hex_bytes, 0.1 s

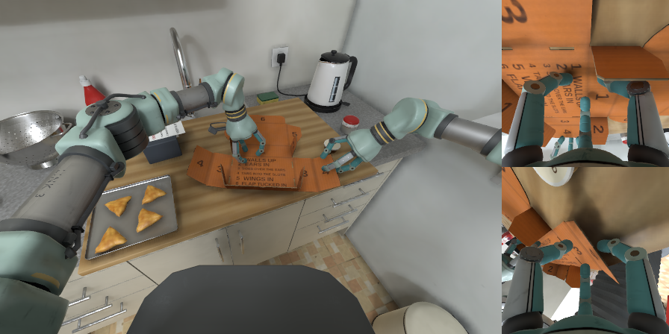R 243 459 440, -60 79 9, 26 31 -92, 44, tips 0 -30 147, 25 15 147, -26 15 147. L -7 474 505, 22 98 -1, -44 11 89, 44, tips 0 29 147, 26 -16 147, -26 -15 147. Base. Head 0 47. Camera 526, 0 73 68, 100 0 0

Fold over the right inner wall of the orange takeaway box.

7F47F98018047F6801B09800800800800800800800800800800800800800800800A9180080F7FC80180C7F9800800800800800800800800
